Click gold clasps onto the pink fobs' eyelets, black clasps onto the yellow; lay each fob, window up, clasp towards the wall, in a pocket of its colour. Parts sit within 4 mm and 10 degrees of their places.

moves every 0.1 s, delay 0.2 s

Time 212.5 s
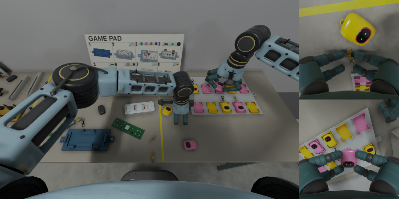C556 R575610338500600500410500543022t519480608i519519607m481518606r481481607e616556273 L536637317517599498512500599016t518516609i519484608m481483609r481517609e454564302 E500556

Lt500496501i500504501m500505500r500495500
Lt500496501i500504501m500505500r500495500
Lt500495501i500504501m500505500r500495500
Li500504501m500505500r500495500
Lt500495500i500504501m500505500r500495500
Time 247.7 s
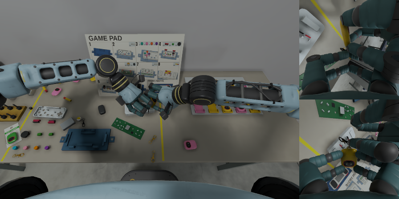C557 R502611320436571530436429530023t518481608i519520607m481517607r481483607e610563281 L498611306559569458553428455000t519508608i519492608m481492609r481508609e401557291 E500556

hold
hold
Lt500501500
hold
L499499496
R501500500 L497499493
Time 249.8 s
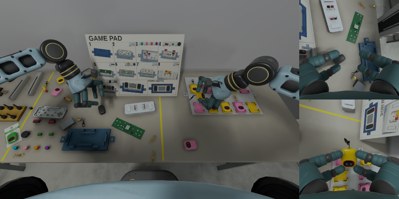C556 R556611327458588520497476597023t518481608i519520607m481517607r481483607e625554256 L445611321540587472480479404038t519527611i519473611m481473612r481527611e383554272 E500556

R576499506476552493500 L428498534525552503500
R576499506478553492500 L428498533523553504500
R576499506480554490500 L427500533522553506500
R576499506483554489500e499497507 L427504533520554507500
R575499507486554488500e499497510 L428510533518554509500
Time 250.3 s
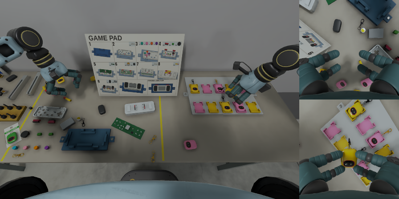C557 R592611329479597510572509569023t518481608i519520607m481517607r481483607e626552251 L411611337521597486414511450038t519527611i519473611m481473612r481527611e382552270 E500556

R569502506489550488500e498497512 L433522531515551509500
R560506505491544489500 L441532528512545510500
R542509503494531491500 L457537520508533508500
R525511501497519494500i500482484r500513492 L473534512505520506500
R511509500 L487524505503510504500
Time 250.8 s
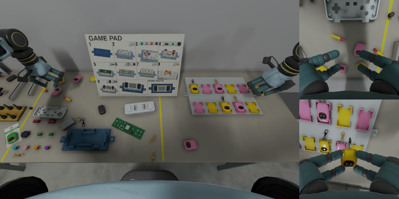C557 R618612332496600501599504511023t518481608i519520607m481517607r481483607e626552254 L385619349505600497401506514038t519527611i519473611m481473612r481527611e384554274 E500556

L495513501
R501502499500501499500
hold
L500500500
hold
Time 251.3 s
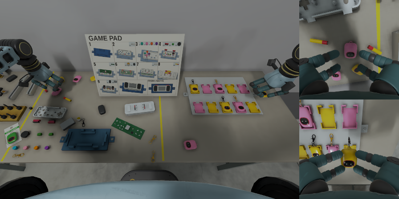C557 R622615332500600500600500500023t518480608i519519607m481517607r481483607e625552255 L380627351501600499404501527038t519527611i519473611m481473612r481527611e386557277 E500556

hold
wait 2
R500502499
R501506498500499500500
R501515497
R502523496500498500500
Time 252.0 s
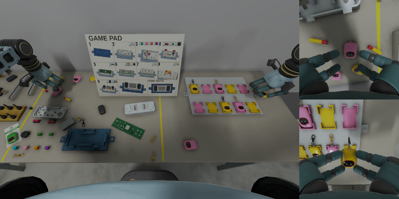C557 R622616332500600500600500500023t518480608i519519607m481517607r481483607e625552255 L380627352501600500404501527038t519527611i519473611m481473612r481527611e387557277 E500556

R501526496
R501525495
R501520493501499500500
R501515490
R500512487
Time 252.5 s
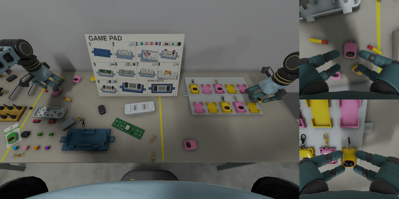C557 R623625331500600500600500502023t518480608i519519607m481517607r481483607e625554256 L380627352501600500404501527038t519527611i519473611m481473612r481527611e386557277 E500556

R500511486
R500511488
R500513492499500500500
R500510496
R500507498
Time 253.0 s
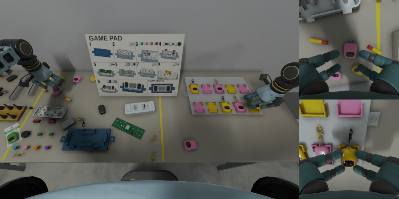C557 R623632326500600500600500502023t518480608i519519607m481516607r481483607e626555252 L380627352501600500404501527038t519527611i519473611m481473612r481527611e387557277 E500556

R500504498m500487491
hold
hold
hold
Rt500508496i500486489m500490494r500510494 L499502498
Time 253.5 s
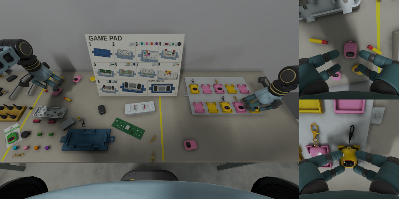C557 R623634325500600500600500502023t518480608i519519607m481516607r481483607e626555252 L380627352501600500404501527038t519527611i519473611m481473612r481527611e387557277 E500556

R500498499t500503498i500495496m500497498r500504498 L498505498500501500500
Rt500499500i500501500m500501500r500499500 L497512498
R500497499t500497500i500503501m500503500r500496500 L497519498500502500500
R500497500t500496501i500504502m500505500r500494500 L498522498
R499494500t500495501i500505502m500508502r500492502 L499522498
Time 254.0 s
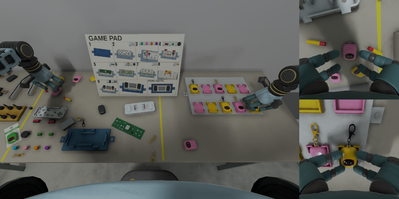C557 R623633325500600500600500502024t518479608i519520607m481517607r481482607e626555252 L380631351501600499404501528038t519527611i519473611m481473612r481527611e387559277 E500556

R499486499t500497501i500504502 L500515499
R497476498500499500500t500498501i500503502m500505503r500496502 L500509499
R489468495500493499500
R476465492501486499500t500505500i500495500m500495500r500505500
R456472486501474498500t500504499i500496499m500496499
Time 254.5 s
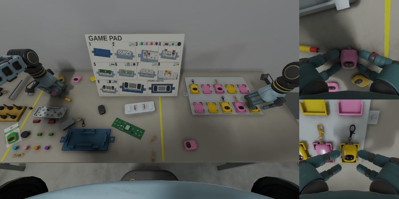C557 R623628325500600500600500503034t518475610i519525609m481525609r481475609e626554251 L379637351501600499404501529038t519527611i519473611m481473612r481527611e388561278 E500556

R440482481501465498500t500504499i500496499m500496499
R428492478501458498500t500505500i500494500m500495500r500505500
R423497476501455497500t500502499i500498499m500498499r500502499
R420499476500454497500t500502499i500496498m500496498r500503498 Lt500501501r500501501
R420499475500454497500i500499499m500499499r500501499e495502525
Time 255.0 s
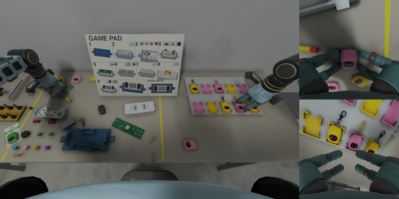C556 R601619319503600503589496545022t518481609i519519609m481520609r481481609e627553247 L379637352501600500404501529038t519527611i519473611m481473611r481527611e388561278 E500556

R420500475500454497500t500502500i500497499m500497499r500503499e491503533
R420500475500453496500t500500501i500500501m500500501r500500501e487504542
R420500475499453496500t500501499i500498499m500498499r500503499e480506552 L500501499500500499500
R420500474499453496500t500501500i500499500m500500501r500500501e472505559
R420500474498454495500t500502499i500497499m500497499r500503499
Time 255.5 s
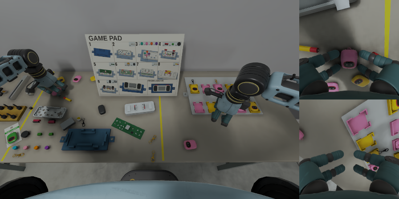C556 R567619309507600507540491591019t518482609i519517608m481517608r481483608e624554257 L379637352500600500404500529038t519527611i519473611m481473611r481527611e388561278 E500556

R420500475498454495500t500500501i500500501m500500501r500500501
R420500475498454494500t500501500i500498500m500497499r500503499
R420501475498454494500t500500501i500501501m500501501r500499501
R422504475498454494500i500501501m500501501e420504554
R425507476497456494500 Lr500502501
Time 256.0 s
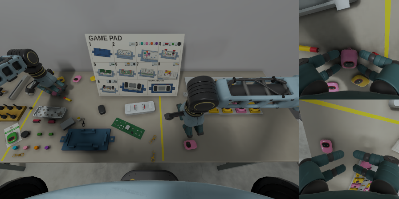C556 R534619300510599510474493596015t518483608i519515608m481515608r481485608e607556285 L379636352501600500404501529038t519527611i519473611m481473612r481527611e388561278 E500556

R438514479498464495500
R454520484498473497500
R473520490499484499500
R488516495 Lt500502501
R496510498
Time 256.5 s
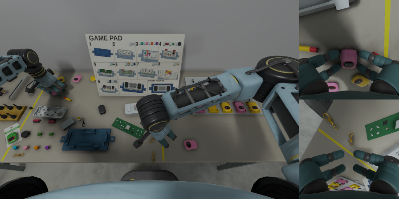C556 R508624291512598513428500569016t518483609i519516609m481516609r481484609e576559302 L380637352501600500404501529037t519527611i519473611m481473612r481527611e389561278 E500556

hold
hold
R500500499 Lt500502501r500502502
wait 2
L501502498
Lt500498499i500503498m500503498r500499499
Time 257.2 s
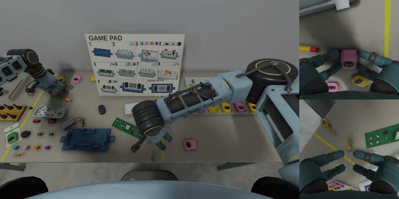C556 R506627291511598513425500566016t518483609i519516609m481516609r481484609e572562302 L380636352501600500404501529038t519527611i519473611m481473612r481527612e388561278 E500556

L501503498t500497498r500498498
L501505498
Lt500497499i500504499m500503499r500496499
Lt500495500i500504500m500503500r500495500
Lt500495500i500505500m500504500r500495500
Lt500499500i500501500m500501500r500499500
Lt500496497i500509495m500509495r500493496
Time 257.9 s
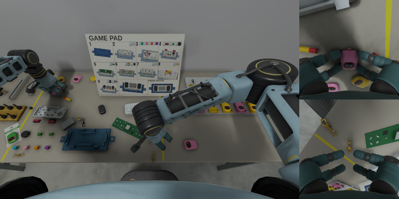C556 R506627291511598513425500566016t518483609i519516609m481516609r481484609e573562302 L380637351501600500404501529030t519523609i519477609m481476609r481523609e388561278 E500556

Lt500491493i500516489m500516489r500486490
Lt500487491i500520485m500520485r500481486
Lt500489493i500517488m500517489r500484489
Lt500492496i500513493m500511494r500488494
Li500511494
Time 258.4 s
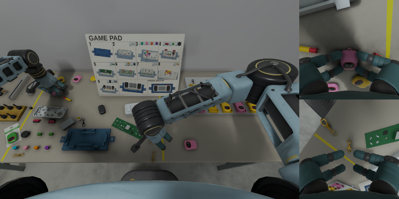C556 R506627291511598513425500566016t518483609i519516609m481516609r481484609e572562302 L380637352501600500404501529023t519520607i519481606m481482606r481519606e388561278 E500556

Lr500489494
Lt500492495i500512493m500511494r500488493
R500501500500499500500
R500503500 Li500514492m500512493r500487492
R499508499500498500500
R499515499500497500500 Lt500491494i500515490m500513491r500486491
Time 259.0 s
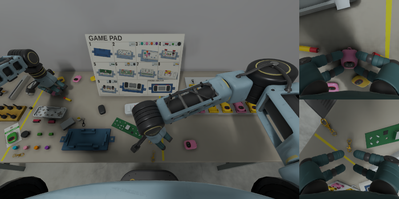C556 R506627291511598513425500566016t518483609i519516609m481516609r481484609e572562302 L380637352501600500404501529023t519520607i519481607m481482607r481519607e388561278 E500556

R499521499
R499523499
R500519500
R500513500
hold
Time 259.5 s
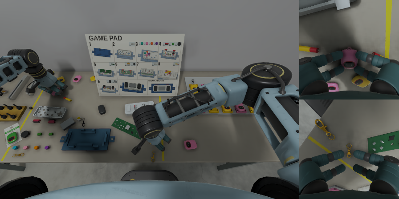C556 R505635291511598513423500564016t518483609i519516609m481516609r481484609e571565302 L380637352501600500404501529023t519520607i519481607m481482607r481519607e388561278 E500556

hold
Ri500501501
Rt500504501i500496501m500495500r500505500
hold
Rt500504501i500496501
Rt500504500i500496500m500495500r500505500
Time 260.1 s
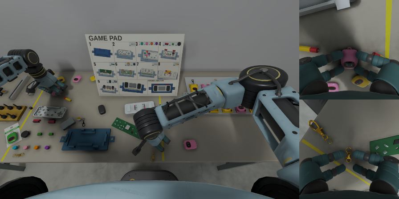C556 R505637291511599513423500564012t518486608i519514608m481515609r481486609e571566302 L380637352501600500404501529023t519520607i519481607m481482607r481519607e388561279 E500556

Rt500504500i500496500m500495500r500505500
Rt500504501i500496501m500495500r500505500
Rt500504501i500496501m500495500r500505500
Rt500504501i500496501m500496500
Rt501500500i500499500m500499499r500501499
